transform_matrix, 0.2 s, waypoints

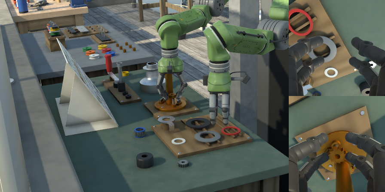R 492 -77 78, 0 0 -100, 75 -66 0, 25, tips 18 -21 146, 18 21 147, -18 21 147, -18 -21 147. L 581 252 110, 0 0 -100, 77 64 0, 42, tips 18 29 147, 18 -29 147, -18 -29 147, -18 29 147. Base. Camera 1563 1200 686, -56 -76 -34, -79 61 -7
right matrix: 0.660 0.752 -0.001 0.492 0.752 -0.660 -0.001 -0.077 -0.001 0.000 -1.000 0.078; gripper: 0.025; thumb: 0.018 -0.021 0.146; index: 0.018 0.021 0.147; middle: -0.018 0.021 0.147; ring: -0.018 -0.021 0.147
left matrix: -0.639 0.769 -0.002 0.581 0.769 0.639 -0.002 0.252 -0.001 -0.003 -1.000 0.110; gripper: 0.042; thumb: 0.018 0.029 0.147; index: 0.018 -0.029 0.147; middle: -0.018 -0.029 0.147; ring: -0.018 0.029 0.147
base: 0.000 0.000 0.000

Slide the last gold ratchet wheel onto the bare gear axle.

right matrix: 0.659 0.752 -0.001 0.490 0.752 -0.659 -0.002 -0.077 -0.002 0.000 -1.000 0.076; gripper: 0.026; index: 0.018 0.021 0.146; middle: -0.018 0.011 0.143; ring: -0.018 -0.009 0.144
left matrix: -0.639 0.769 -0.001 0.581 0.769 0.639 -0.002 0.252 -0.001 -0.002 -1.000 0.110; gripper: 0.043; ring: -0.018 0.030 0.147
